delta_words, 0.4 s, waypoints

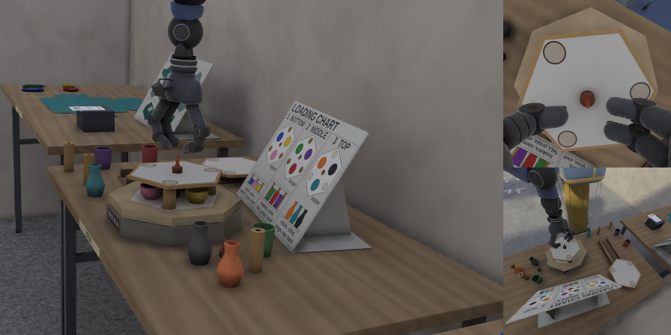R -145 328 1399, -2 100 1, -74 -2 67, 40, tips 0 -32 159, 15 30 160, -15 30 160. Base. Camera 507, 2 25 97, 100 -7 0

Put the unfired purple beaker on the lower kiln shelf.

R right 0 tipaway 0 open 93t500451520i500554519m500554519
